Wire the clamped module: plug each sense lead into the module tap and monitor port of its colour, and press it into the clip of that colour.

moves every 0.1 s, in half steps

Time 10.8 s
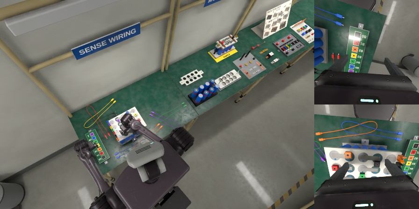C565 R467850361500600500426500432110e544801312 L400859318500600500427500432110e454800245

R501498498 L501498498
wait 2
Re490500493
hold
R503496499e488500492 L501494498500500500460
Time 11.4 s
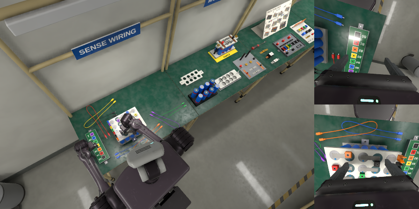C565 R467850361500600500426500432110e543801311 L400859318500600500427500432110e454800245

R507472504503498502500e492500495 L494474494498504503460
R512446515509496504500e506500499 L484456485496508507460
R526440541525492509500e541500514 L461468465489520514500
R542446568541488514500 L438494445480534520460
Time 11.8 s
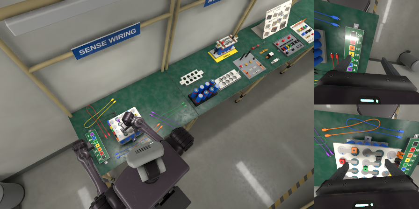C565 R470841366496599509428504430110e546801311 L395853314494600496422493438085e451800242

R551450580550484518500 L423508436475540527460
R553450584552482519500 L416510434474542529460
R547452575547482519500 L423510438477538525468
R538458563541486514500 L437508450481532521500
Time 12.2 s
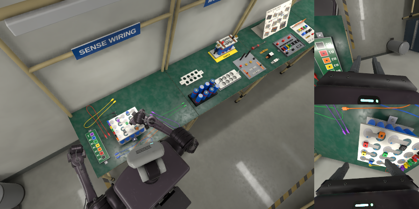C565 R479832381482590540435520427110e574794325 L380854302474595483412470464034e436796230

R535464553536488511500e604402612 L444506457483528520500
R533466552534490510500 L445506460484526518500
R533464552536490511500 L444506457484528518500
R537462557538490511500 L443506456483532520500
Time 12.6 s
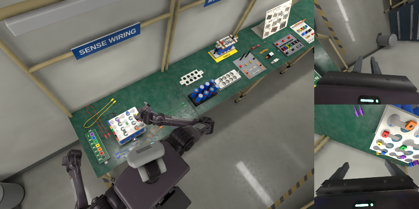C565 R487823395468571562439535429110e593768350 L366856291454586478413452492024e424790221

R542458560542492508500 L442506453483532520500
R549450565547492509500 L445504448481538514500
R559438571553490510500 L452500445475550505500
R565434561546486506500 L474494455476552494500e468450458
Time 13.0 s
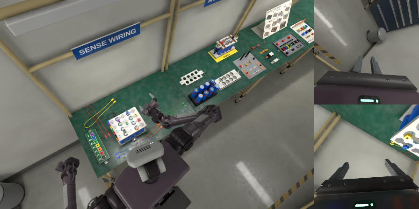C565 R497812409458544580442554439110e598750359 L353857281439577482421445527024e413778212

R564436537526482500500 L505492470481544481500
R556440517512478496500 L524490482486536474500
R547444502502476494500e463328531 L529490488487530472500e508506491
R540450486489478488500e458328502 L533488490488526471500e508512505
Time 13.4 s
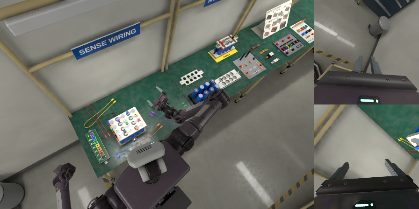C565 R509800414446536576453562437110e594716367 L357856276449585489426463556024e412775206

R541454474480478483500e463332469 L535488490488524471500
R541458467478478483500e468354446 L535488490488524471500
R537464469480482487500e478392443 L533490490490520475500
R529474474483486489500e486426448 L526490493491516480500
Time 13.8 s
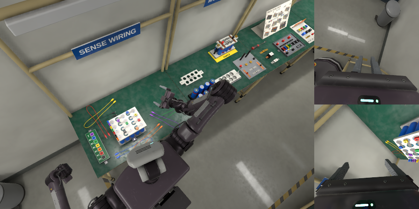C565 R517791409441551562469557424110e587684358 L363853274464593489431481570024e414778209

R524478477485486490500e489444450 L522492495492514483500
R522478476484486492500e492452450 L521492497494514484500e490502522
R522476476484486492500e495458449 L521490501494514484500e468476517
R523474475484484492500e495464449 L520490499494514484500e437438509
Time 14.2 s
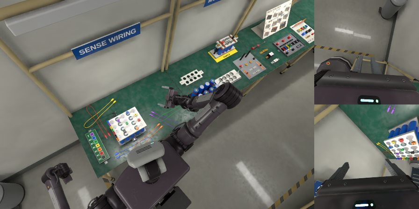C565 R523786403439563547483547414110e585673346 L369851274476596488439495579024e411777213

R530468469479478491500e486460448 L526490489495518478500e434424503
R538458460476472494500e500468433 L535486482495524471500e448430500
R543452452473468494500e546500413 L542484487497528467500e459438504
R549446446468464494500e576532409 L549480487501534462500e468446501
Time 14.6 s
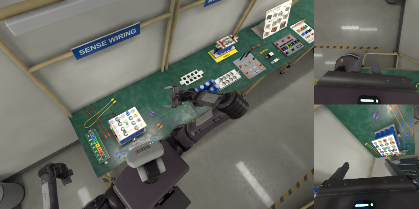C565 R530778395435573522503531405110e588668330 L375849272493599487454509588024e399761213

R556440443464458496500e566540431 L561474487507540457500e477452495
R554440447465460499500e538530467 L564472489513544451500e482456495
R543448456471466498500e513512494 L563472491514546449500e481458504
R529462466478472498500e500502507 L559474490513546451500e480460516
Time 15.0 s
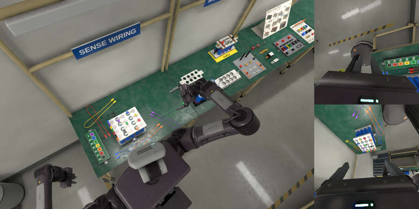C565 R541765384436576486529508405110e597673319 L389843269524597491488512599024e395751212

R521474475484480499500e497498512 L554476490512542455500e480462523
R513484484490488501500e496498509 L547476490511534462500e483468527
L540480490508528469500e484474528
L531484489505522477500e488482526
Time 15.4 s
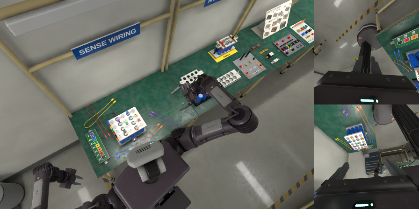C565 R544761381438574474539500408110e597673320 L399839267548587488518504598024e391744216

L523488491504514483500e491486521
L513494494502508489500
hold
hold
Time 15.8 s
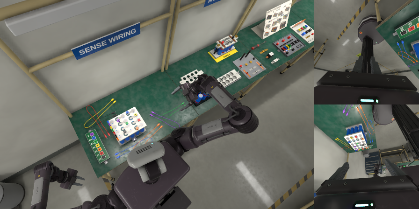C565 R544761381438574474539500408110e597673321 L402837266554583486525500597024e390742219

hold
R502498497
hold
hold
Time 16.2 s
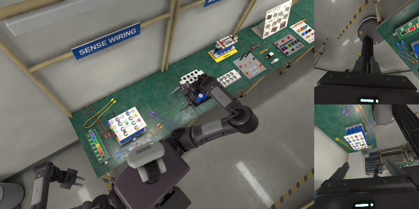C565 R544761380438574474539500408110e597673320 L402837266554583486525500597024e390742219

R503498495 L504498498
Re506504499
hold
hold
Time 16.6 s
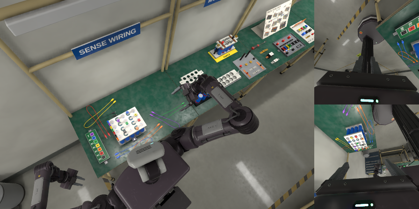C565 R544761380438574474539500408110e597673320 L402837266554583486525500597024e390742219

hold
B502499497
B506497486
B512494472
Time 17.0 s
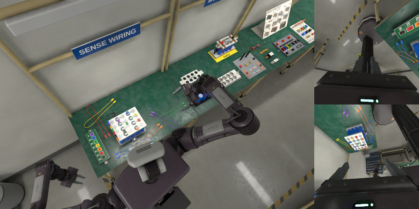C565 R547761380437574476536500407110e598673320 L402837270554583485528500596024e389742222

B519490457
B525487446
B529485437
B531483431
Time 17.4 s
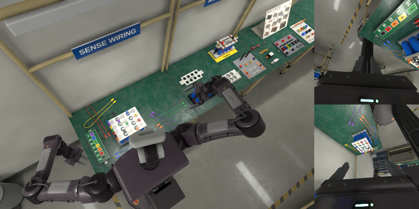C565 R564761386434574487520500402110e604673317 L402837303550583475544500590024e382742253

B531482428
B531483429
B529484433
B526485440
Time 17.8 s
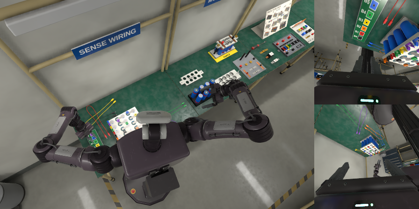C565 R587761388433574501498500400110e610673312 L411837341544583465562500579024e380742297

B522488449
B517491461
B511495476
B504498491
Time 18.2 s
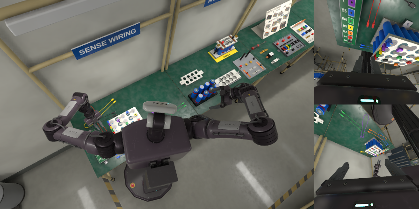C565 R598762387433574508488500401110e614673308 L418837358540583460570501572024e383742322

hold
hold
hold
hold
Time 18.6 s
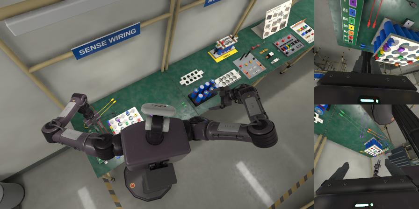C565 R597761386433574508488500401110e614673308 L417837356540583461569500572024e383742321

hold
hold
L499498497
hold
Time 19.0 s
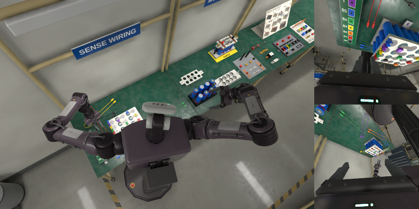C565 R598761387433574508488500401110e614673308 L417837358540583461569500572024e384742322

hold
R499500497 L499500497
R500508500e502510504 L501508498e502510504
R500524500e501526503 L501524498e502526504
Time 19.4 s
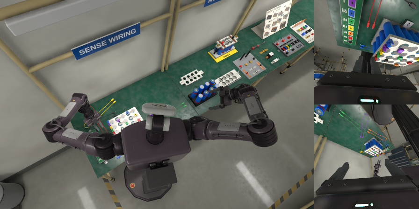C565 R597763387433574508488500401110e614674309 L417838357540583461569500572024e384742322

R501538498e502540501 L501538498e501540503
R500548496e504546505 L500548500e502546504
R500552496e506544506 L499552497e503548507
R499544497e504542505 L499544497e502544504
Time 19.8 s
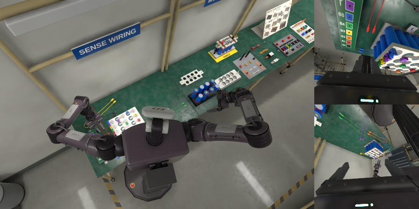C565 R597774387433574508488500401110e615683309 L417849357540583461569500572024e384752322

R499538497e502540504 L501538498e501540503
R501536498e501540503 L501536498e501538503
R501536498e500540500 L501536498e501540503
R499526497e498540496 L501526498e498536499
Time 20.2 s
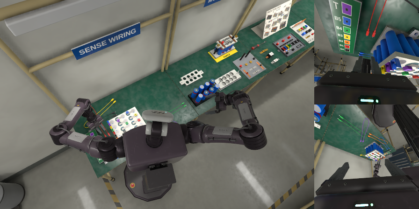C565 R597782387433574508488500401110e615692309 L417857357540583461569500572024e384761322

R499510497e498522496 L499512497e498520499
hold
hold
hold
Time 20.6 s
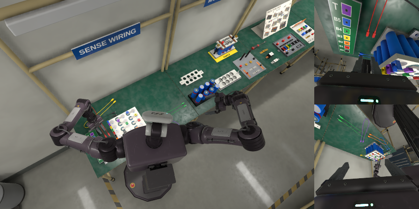C565 R597782387433574508488500401110e614695308 L417858357540583461569500572024e384763322

L501500498
L501498498
L501492498
Le498488506
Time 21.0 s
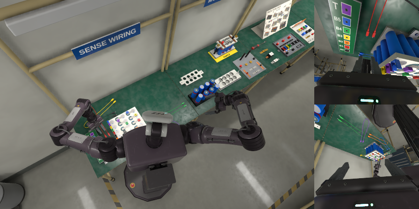C565 R597782387433574508488500401110e614695308 L417857358540583461569500572024e383763322

L503532499e506496528
L504578500500502500500e518512545
L502592501e525528547
L500582500
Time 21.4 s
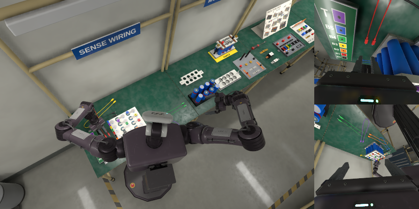C565 R597782387433574508488500401110e614695308 L418873358540583460570501571024e387765329

L499562497
L499542497
L499520497
hold
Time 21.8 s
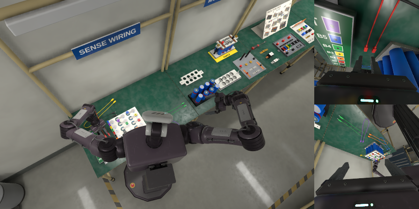C565 R597782387433574508488500401110e614695308 L418880358540583460570500571024e390770333

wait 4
L500498500
hold
hold
hold
